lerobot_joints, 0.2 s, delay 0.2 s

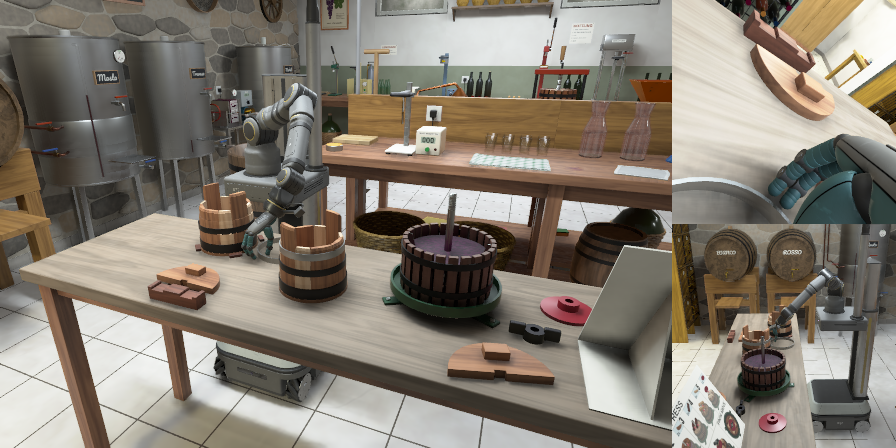R joints -70 58 -38 91 -10 36 95, 480 245 14, 0 0 -100, 79 -62 0, 28, tips 13 19 105, 20 59 105, 5 59 105. Torso joints 539. Base. Camera 1387 861 514, -86 -37 -36, -39 92 0
{"j1.pos": -70.4, "j2.pos": 58.1, "j3.pos": -37.6, "j4.pos": 90.6, "j5.pos": -9.6, "j6.pos": 35.8, "j7.pos": 94.8, "grip.pos": 35, "thumb_x.pos": 12.9, "thumb_y.pos": 18.9, "thumb_z.pos": 104.6, "index_x.pos": 20.0, "index_y.pos": 59.3, "index_z.pos": 105.1, "middle_x.pos": 5.3, "middle_y.pos": 59.4, "middle_z.pos": 104.9, "t1.pos": 539.0, "forward.pos": 0.0, "left.pos": 0.0, "turn_left.pos": 0.0}

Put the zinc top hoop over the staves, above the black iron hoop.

{"j1.pos": -70.5, "j2.pos": 58.1, "j3.pos": -37.6, "j4.pos": 90.6, "j5.pos": -9.6, "j6.pos": 35.8, "j7.pos": 94.8, "grip.pos": 21, "thumb_x.pos": 12.9, "thumb_y.pos": 26.2, "thumb_z.pos": 104.7, "index_x.pos": 20.0, "index_y.pos": 53.8, "index_z.pos": 105.2, "middle_x.pos": 5.3, "middle_y.pos": 53.8, "middle_z.pos": 104.9, "t1.pos": 539.0, "forward.pos": 0.0, "left.pos": -0.1, "turn_left.pos": 0.0}
